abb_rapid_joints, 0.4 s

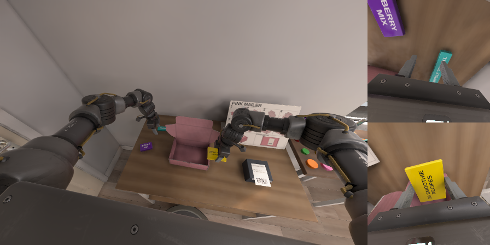R joints 75 22 -100 97 -69 -14 72, 473 -124 117, 0 12 -99, -100 -1 0, 75. L joints 71 24 -97 48 -64 4 30, 617 292 68, 0 -12 -99, 99 11 -1, 59. Torso joints 879. Base. Camera 127 13 771, 64 11 -76, 17 -99 0
T_ROB_R: MoveAbsJ [74.6,22.3,-100.4,97.2,-68.8,-14.0,71.8], vmax, fine, tool0;
T_ROB_R: g_MoveTo 74.5;
T_ROB_L: MoveAbsJ [71.0,24.1,-97.3,47.7,-64.1,3.5,30.4], vmax, fine, tool0;
T_ROB_L: g_MoveTo 59.5;
Set_torso [879.1];
Set_base [0.0,0.0,0.0];

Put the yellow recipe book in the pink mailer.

T_ROB_R: MoveAbsJ [74.4,5.1,-99.8,83.3,-70.1,-12.9,76.9], vmax, fine, tool0;
T_ROB_R: g_MoveTo 69.9;
Set_base [0.1,0.0,0.0];
